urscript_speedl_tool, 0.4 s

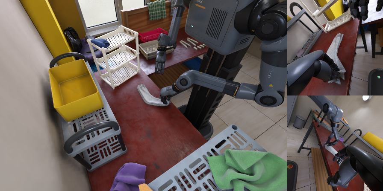R 111 656 814, -5 97 -25, -21 -25 -94, 52, tips 17 13 124, 27 81 125, 6 81 125, -16 81 121. L 130 707 581, 10 100 -3, 97 -10 -23, 0, tips 16 -39 125, 24 -54 126, 6 -53 125, -13 -47 121. Base. Camera 743, -2 75 66, 100 3 0

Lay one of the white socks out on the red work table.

speedl(in_tool([0.000, 0.000, 0.000, 0.00, 0.00, 0.00]), a=5) # right
rq_move(117) # right
set_thumb([0.000, 0.000, 0.000]) # right
set_index([0.000, 0.000, 0.000]) # right
set_middle([0.000, 0.000, 0.000]) # right
set_ring([0.000, 0.000, 0.000]) # right
speedl(in_tool([0.002, -0.020, -0.036, -0.55, 0.01, 0.00]), a=5) # left
rq_move(255) # left
set_thumb([0.000, 0.000, 0.000]) # left
set_index([0.000, 0.003, 0.000]) # left
set_middle([0.000, 0.000, 0.000]) # left
set_ring([0.000, 0.000, 0.000]) # left
set_base([0.000, 0.000, 0.000])
